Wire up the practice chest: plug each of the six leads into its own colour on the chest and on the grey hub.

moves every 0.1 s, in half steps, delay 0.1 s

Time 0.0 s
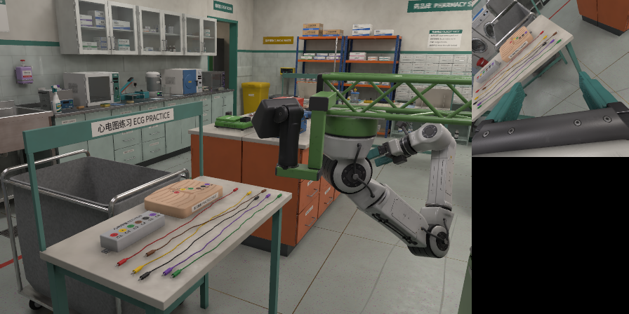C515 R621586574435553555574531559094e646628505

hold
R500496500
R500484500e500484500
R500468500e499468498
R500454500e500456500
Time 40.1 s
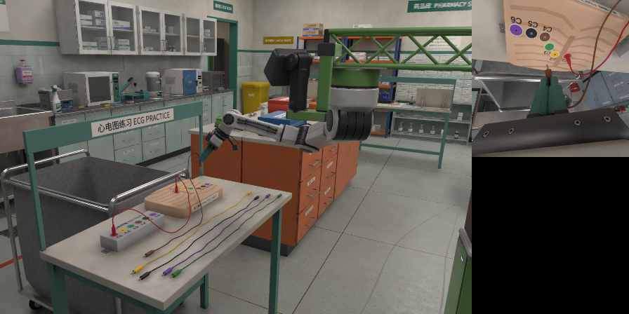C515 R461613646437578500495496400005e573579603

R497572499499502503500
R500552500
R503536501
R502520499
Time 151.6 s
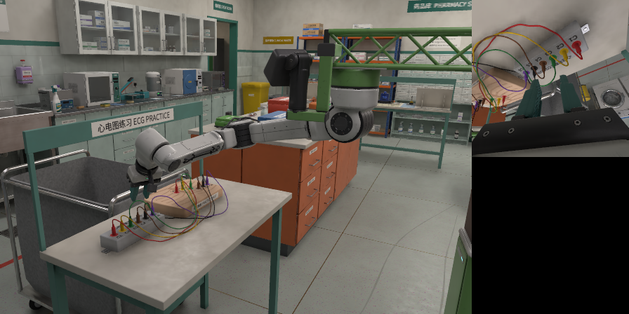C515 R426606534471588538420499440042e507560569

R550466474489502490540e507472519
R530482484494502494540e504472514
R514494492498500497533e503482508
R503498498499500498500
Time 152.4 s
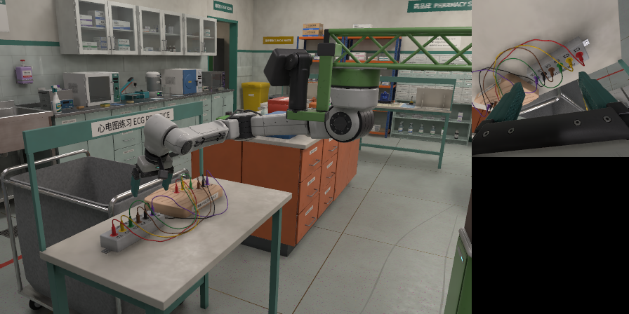C515 R433601530475591534419500441093e508555571

hold
hold
hold
hold
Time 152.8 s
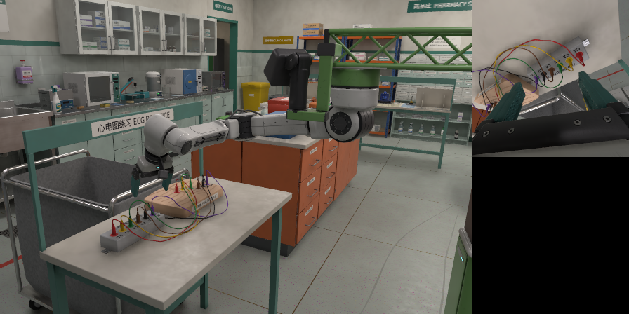C515 R433601530475591534419500441093e508555571

hold
hold
hold
hold
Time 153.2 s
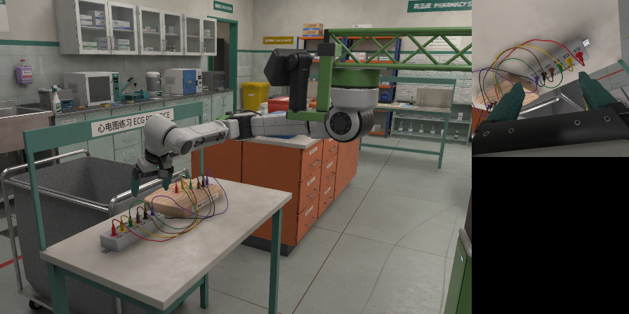C515 R433601530475591534419500441093e508555571

done
